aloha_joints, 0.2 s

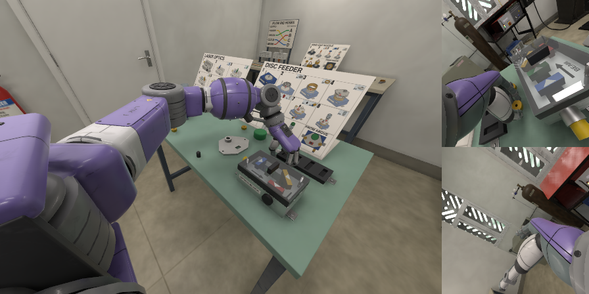R joints 51 118 31 134 -120 75 -6, 454 -298 496, 96 27 5, 28 -95 -11, 96, tips 15 -12 123, 21 106 124, 4 106 125, -13 107 122. L joints 120 52 -91 78 123 -70 -69, 560 219 20, 0 0 -100, -6 100 0, 19, tips 14 -29 124, 24 -62 126, 6 -63 125, -10 -42 56. Torso joints 331. Base. Head 49 37. Camera 169 66 375, 52 60 -61, 76 -65 0
[2.089, 0.912, -1.583, 1.357, 2.143, -1.222, -1.196, 0.19, 0.014, -0.029, 0.124, 0.024, -0.062, 0.126, 0.006, -0.063, 0.125, -0.010, -0.042, 0.056, 0.887, 2.053, 0.536, 2.335, -2.101, 1.301, -0.097, 1.00, 0.015, -0.012, 0.123, 0.021, 0.106, 0.124, 0.004, 0.106, 0.125, -0.013, 0.107, 0.122, 0.331, 0.000, 0.000, 0.000, 0.863, 0.654]

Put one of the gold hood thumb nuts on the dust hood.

[2.129, 0.917, -1.561, 1.365, 2.144, -1.267, -1.161, 0.04, 0.016, -0.041, 0.121, 0.023, -0.054, 0.123, 0.006, -0.058, 0.123, -0.010, -0.042, 0.056, 0.889, 2.053, 0.536, 2.336, -2.101, 1.301, -0.098, 1.00, 0.015, -0.012, 0.123, 0.021, 0.106, 0.124, 0.004, 0.106, 0.125, -0.013, 0.107, 0.122, 0.332, 0.000, 0.000, 0.000, 0.863, 0.654]
